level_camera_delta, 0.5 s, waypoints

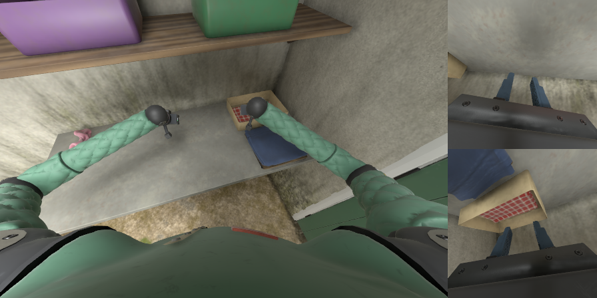R 138 558 635, 1 71 71, -100 1 0, 45. L -281 602 600, 0 79 62, -100 0 1, 35. Base. Head 0 55. Camera 1571, 0 82 57, 100 0 0

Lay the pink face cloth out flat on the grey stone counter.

R504500500499501501500 L504500500499501500500 B494523512 E501500
